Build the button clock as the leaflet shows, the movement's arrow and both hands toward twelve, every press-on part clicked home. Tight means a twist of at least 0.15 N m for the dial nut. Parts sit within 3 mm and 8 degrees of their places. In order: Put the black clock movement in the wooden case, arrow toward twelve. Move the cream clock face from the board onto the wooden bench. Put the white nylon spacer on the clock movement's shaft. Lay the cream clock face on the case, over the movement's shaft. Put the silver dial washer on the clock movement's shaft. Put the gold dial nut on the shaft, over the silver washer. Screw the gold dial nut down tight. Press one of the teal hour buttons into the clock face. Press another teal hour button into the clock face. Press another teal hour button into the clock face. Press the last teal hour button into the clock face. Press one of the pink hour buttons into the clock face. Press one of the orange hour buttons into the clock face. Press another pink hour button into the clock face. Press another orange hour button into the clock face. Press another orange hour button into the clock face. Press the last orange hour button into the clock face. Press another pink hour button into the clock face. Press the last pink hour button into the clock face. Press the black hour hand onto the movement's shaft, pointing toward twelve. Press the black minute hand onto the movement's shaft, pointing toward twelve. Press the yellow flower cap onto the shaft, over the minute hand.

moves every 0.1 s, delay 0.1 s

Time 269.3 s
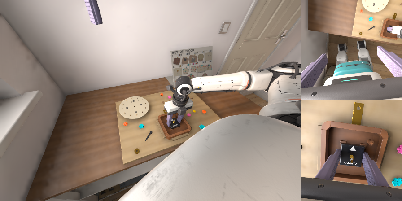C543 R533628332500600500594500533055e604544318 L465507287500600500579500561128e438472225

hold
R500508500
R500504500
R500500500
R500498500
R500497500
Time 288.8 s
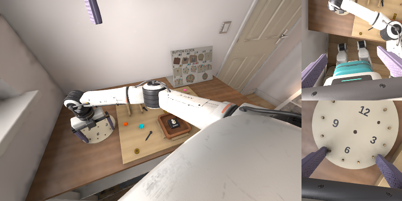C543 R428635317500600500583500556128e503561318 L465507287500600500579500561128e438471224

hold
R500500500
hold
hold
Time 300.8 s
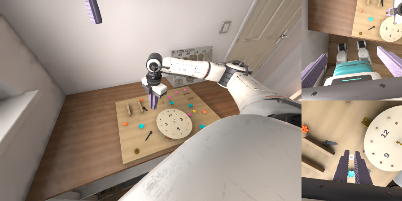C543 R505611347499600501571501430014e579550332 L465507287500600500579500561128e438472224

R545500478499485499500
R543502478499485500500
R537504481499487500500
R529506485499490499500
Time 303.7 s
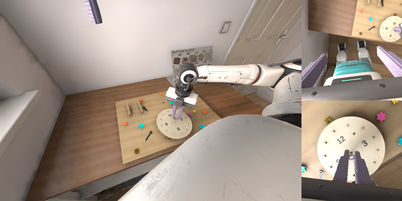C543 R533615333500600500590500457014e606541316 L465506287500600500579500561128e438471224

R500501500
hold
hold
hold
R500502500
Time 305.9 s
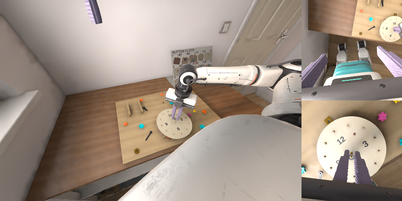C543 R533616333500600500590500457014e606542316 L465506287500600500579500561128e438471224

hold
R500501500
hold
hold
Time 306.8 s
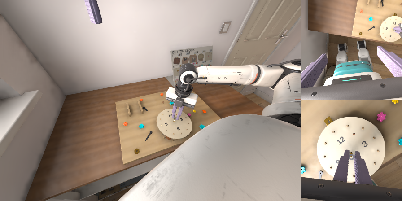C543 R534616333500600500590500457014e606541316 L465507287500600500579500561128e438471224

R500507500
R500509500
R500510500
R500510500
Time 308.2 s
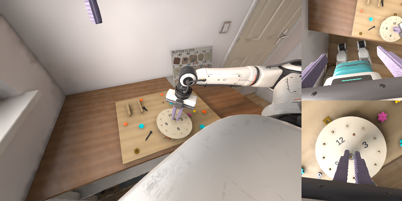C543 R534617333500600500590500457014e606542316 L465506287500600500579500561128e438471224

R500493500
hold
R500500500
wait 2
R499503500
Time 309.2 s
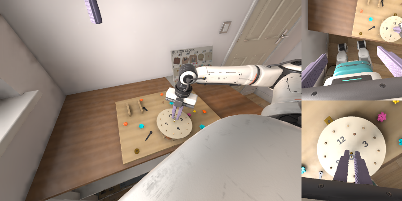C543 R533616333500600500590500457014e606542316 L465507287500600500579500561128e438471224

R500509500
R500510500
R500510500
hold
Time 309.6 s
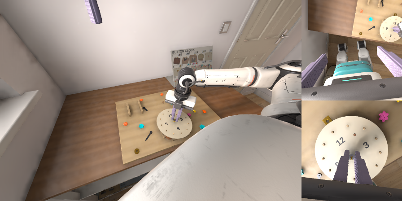C543 R533620333500600500590500457014e606542316 L465507287500600500579500561128e438471224

hold
hold
R500498500
R500493500
R500488500
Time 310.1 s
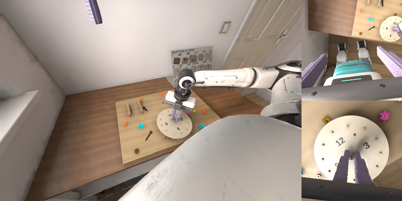C543 R533621333500600500590500457014e606543316 L465507287500600500579500561128e438472224

R500486500
R500488500
R500492500
hold
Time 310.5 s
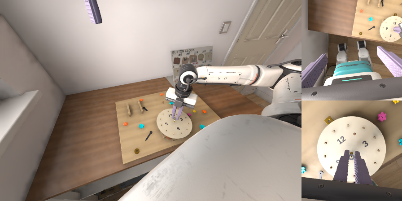C543 R533615333500600500590500457014e606542316 L465506287500600500579500561128e438471224

R500501500
hold
hold
hold
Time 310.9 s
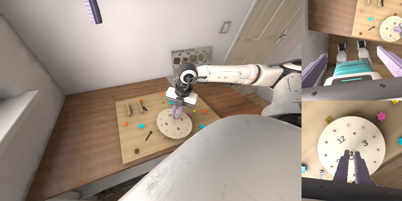C543 R533615333500600500590500457014e606542316 L465507287500600500579500561128e438471224

R500502501
R500504501
R500505501
R500505500
R500507500
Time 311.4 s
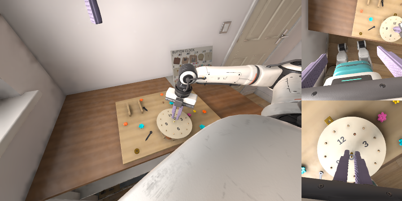C543 R533616333500600500590500457014e606542316 L465507287500600500579500561128e438471224

R500509500
R501510500
R500509500
R500506500
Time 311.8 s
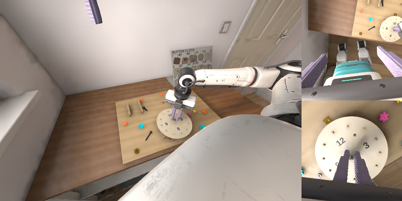C543 R533620333500600500590500457014e606542316 L465506287500600500579500561128e438471224

hold
hold
R500498501
R500493501
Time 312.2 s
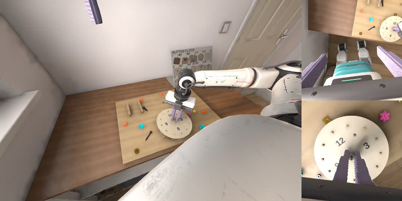C543 R533621333500600500590500457014e606543316 L465507287500600500579500561128e438472224

R500488500
R500486500
R500488500
R500492500
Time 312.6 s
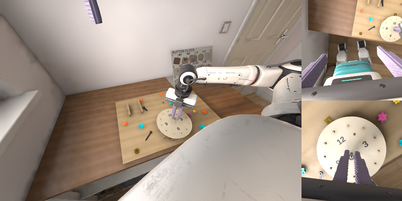C543 R533616333500600500590500457014e606542316 L465506287500600500579500561128e438471224

hold
R500501500
hold
hold
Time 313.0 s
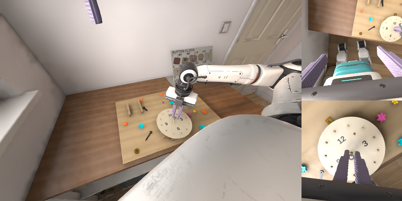C543 R533615333500600500590500457014e606542316 L465507287500600500579500561128e438471224

hold
R501502499
R501504499
R501505500
R500505500
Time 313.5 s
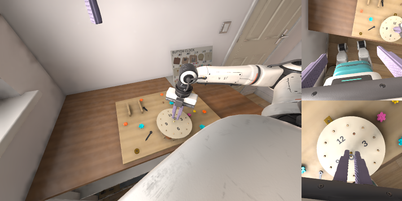C543 R534616333500600500590500457014e606542316 L465507287500600500579500561128e438471224

R499507500
R500509500
R500510500
R500510500
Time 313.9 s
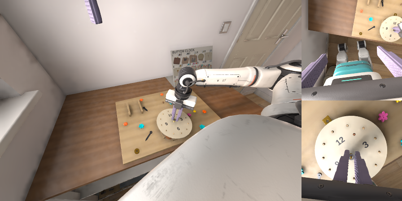C543 R534620333500600500590500457014e606542316 L465507287500600500579500561128e438471224

R500506500
hold
hold
hold
R501503500
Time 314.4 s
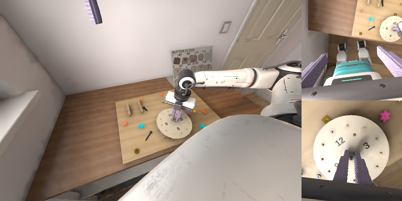C543 R533622333500600500590500457014e606543316 L465507287500600500579500561128e438471224

R501506500500500500510
R501505500500500500509
hold
hold
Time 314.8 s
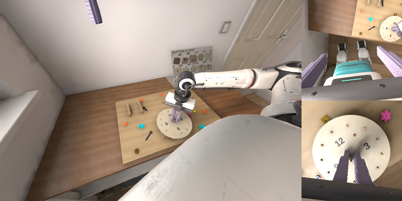C543 R534623333500600500590500457020e606543316 L465507287500600500579500561128e438471224

R500499500
R500493500
R499485500
R497479498500498500500
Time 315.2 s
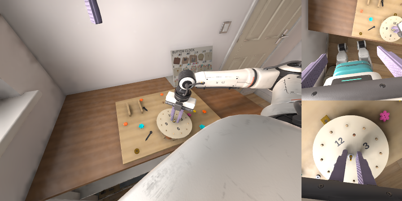C543 R534621333500600500590500457023e606543316 L465507287500600500579500561128e438471224

R493478495500494500500
R483483487500486500500
R472489479500478500513
R464495474500473499500
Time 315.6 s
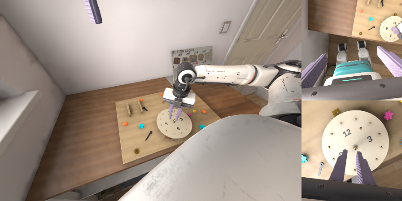C543 R528613329500600500596500472023e604543318 L465506287500600500579500561128e438471224

R461499472500470500500
R460502470499468500500e456518525
R460504470499468500500
R460505471500469500500
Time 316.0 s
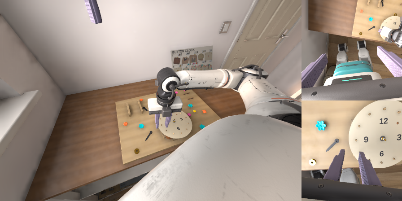C543 R511612316500600500598500519036e587552329 L465506287500600500579500561128e438471224

R460507470500469500500
R460508471500469501500
R461509471500470501500
R465511474500473501500
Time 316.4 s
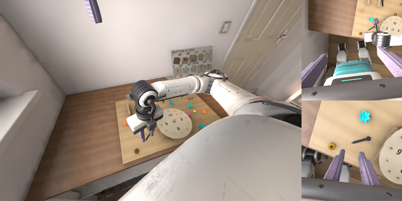C543 R493615302500600500578499562036e562559335 L465506287500600500579500561128e439471224

R470513478499477501500
R480513485499485500500
R491511492500492500500
R497506497500497501500
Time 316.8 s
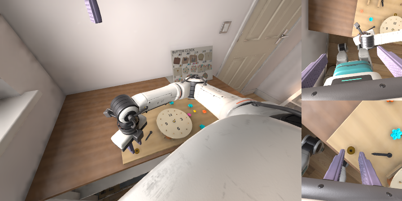C543 R482621294501600500556499583036e545564334 L465506287500600500579500561128e439471224

hold
hold
R501505500500496500500
R502511500500492500500
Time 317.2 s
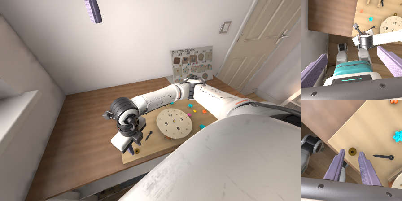C543 R482622294500600500554500584036e544565334 L465506287500600500579500561128e438471224

R503516501500490500500
R503519501500491500500
R501515500500494500500
R500509500
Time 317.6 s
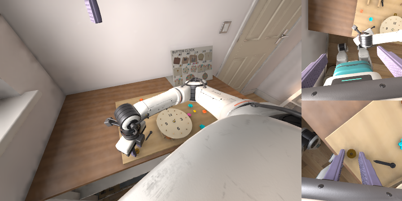C543 R483629294501600500542500591036e546567333 L465506287500600500579500561128e438471224

R500504500
R500502500
hold
R500500500500500500480
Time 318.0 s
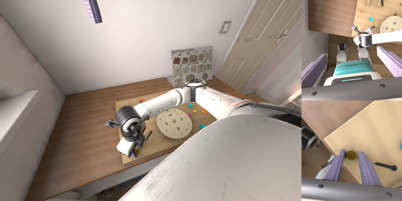C543 R483631294500600500541500591036e547568333 L465506287500600500579500561128e438471224

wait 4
R500500500500500500492
hold
hold
R501492500
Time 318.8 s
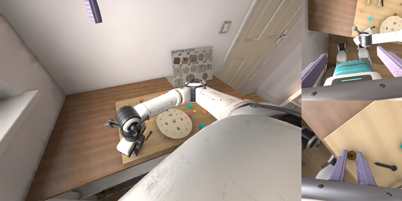C543 R483631294500600500541500591022e547568333 L465506287500600500579500561128e438471224

R503484502500496500500
R509479507500484500500
R517477513500471500500
R523480517499462500500
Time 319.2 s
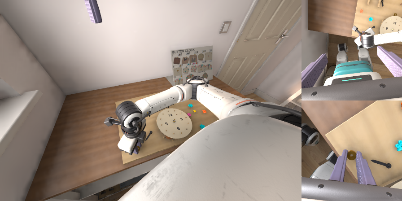C543 R485625295500600500531500595022e548564334 L465506287500600500579500561128e438471224

R526484518499457500500
R526487519500455500500
R526489520501455499500
R526491520500455499500
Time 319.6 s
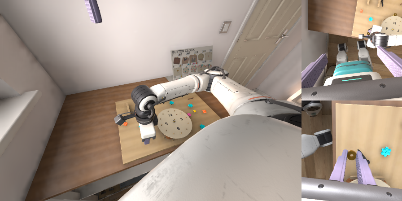C543 R495617303499600500468500595022e564555336 L465506287500600500579500561128e438471224

R527493519500454499500e536482493
R527494519500454500500
R526494520500455500500
R526495520500455499500
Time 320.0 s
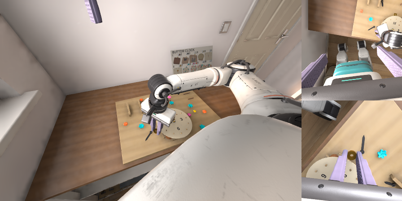C543 R507614312499600500414500552022e580548332 L465506287500600500579500561128e438471224

R527496520501454499500
R527497519501454500500
R526497519500455500500
R526498520500455499500
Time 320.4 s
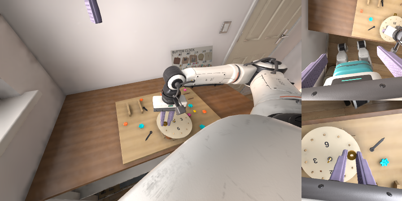C543 R519612321499600500401499484022e595544325 L465506287500600500579500561128e438471224

R526500520501455499500
R523502517501461499500
R518503513500470500500
R510506508500482500500
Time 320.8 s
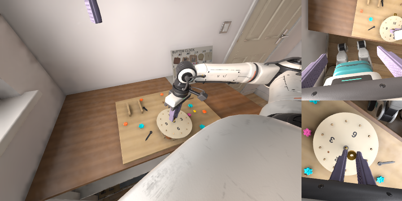C543 R530612330500600500431500427022e604541317 L465506287500600500579500561128e438471224

R504507503501492499500
R501505501
hold
hold
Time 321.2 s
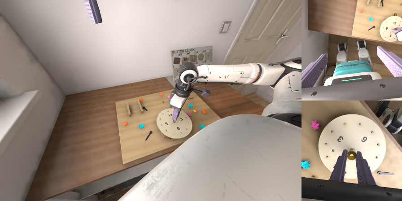C543 R533614332500600500445501417022e606540316 L465506287500600500579500561128e438471224

hold
R500502499
R500504499
R500505500
R499505501
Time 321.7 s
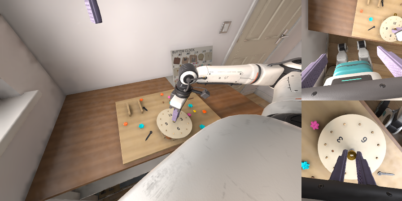C543 R533615331501600500445501417022e606541316 L465506287500600500579500561128e438471224

R500507500
R500510500
R500511500500500501500
R500511500
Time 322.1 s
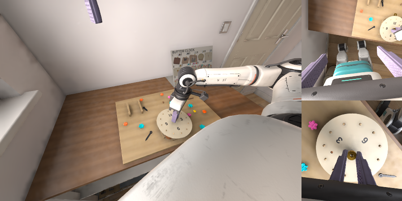C543 R533619332501600500445501417022e605541316 L465506287500600500579500561128e438471224

hold
R500502501
hold
hold
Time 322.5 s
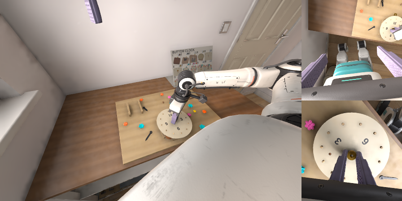C543 R533622331500600500445500417022e606542316 L465506287500600500579500561128e438471224

R500500501500514500500
R500500501500530500500
R500500501500541500500
R500500501500548500500
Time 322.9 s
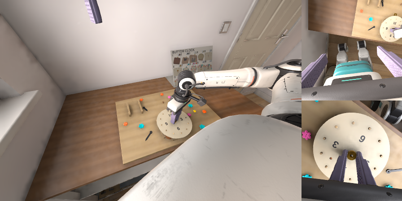C543 R533622331500600500423500437022e606542316 L465506287500600500579500561128e438471224

R500500501500551500500
R500500501500551500500
R500500501500551500500
R500500501500552500500
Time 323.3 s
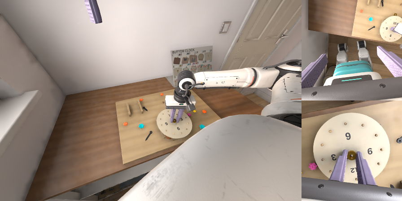C543 R533622331500600500400500508022e605542316 L465506287500600500579500561128e438471224

R500500501500552500500
R500500501500552500500
R500500501500552500500
R500500501500552500500e500497502
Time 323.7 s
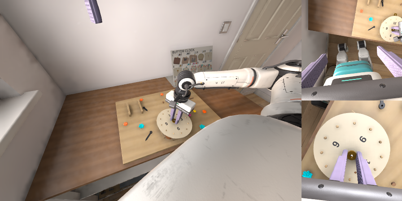C543 R533622331500600500436500577022e605542316 L465506287500600500579500561128e438471224

R500500501500552500500
R500500501500551500500
R501500500500551500500
R501500500500551500500
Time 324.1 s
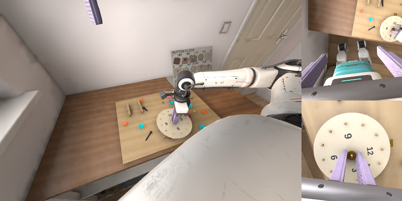C543 R533622332500600500510500599022e605542317 L465507287500600500579500561128e438471224

R501500500500551500500
R501500501500551500500
R501500500500551500500
R501501500500551500500
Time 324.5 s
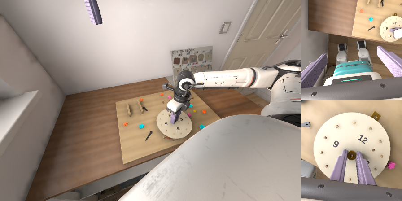C543 R533622332500600500578500563022e605542317 L465507287500600500579500561128e438471224

R501500500500551500500
R501500500500551500500
R501501500500551500500
R501501500500551500500
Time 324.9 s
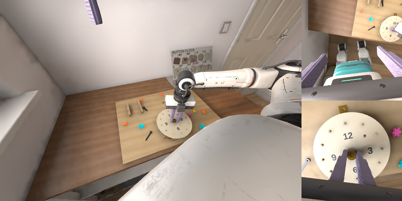C543 R533622332500600500599500489022e605542316 L465507287500600500579500561128e438471224

R501501500500551500500
R501501500500551500500
R501501500500551500500
R501501500500550500500
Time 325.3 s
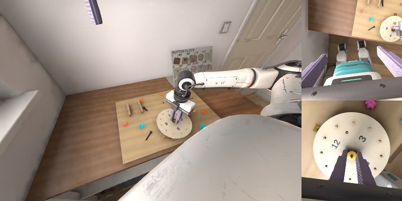C543 R533622332500600500562500422022e605543316 L465507287500600500579500561128e438471224

R501501500500544500500
R501501500500535500500
R500501500500519500500
R500501501500506500500
